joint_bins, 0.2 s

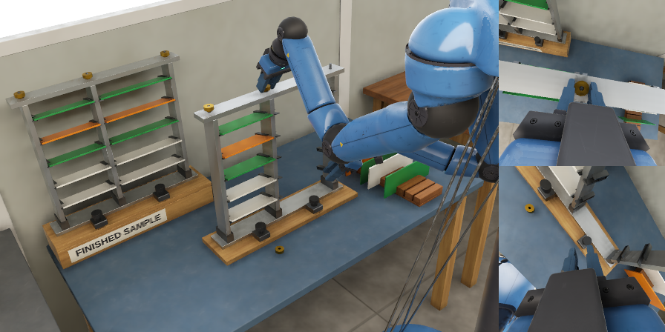R joints 3 -24 129 0 -68 -39, 414 -233 203, 59 -3 -81, 47 -79 38, 20. L joints -41 48 90 -6 -103 7, 596 -195 497, 50 -29 -82, -50 -87 0, 28. Torso joints 679. Base. Camera 19 1063 1074, 39 -76 -52, -90 -42 -7

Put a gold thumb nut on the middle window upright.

128 128 128 128 128 128 55 128 129 129 128 127 128 0 128 128 128 128
